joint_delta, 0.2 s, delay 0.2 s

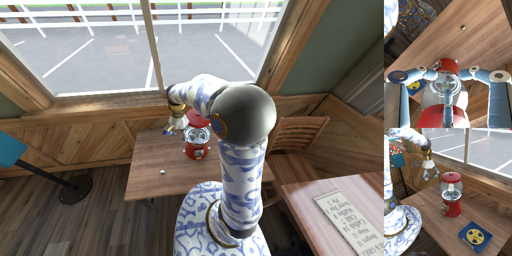R joints -27 12 -6 109 1 59 0, 435 152 357, 0 0 -100, 93 36 0, 44, tips 0 -30 132, 26 15 132, -25 15 132. Torso joints 582. Base. Head -7 49. Camera 18 142 884, 66 -8 -75, -12 -99 0

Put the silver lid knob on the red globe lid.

R486529545532494440380500t500500500i500500500m500499499 B500500500
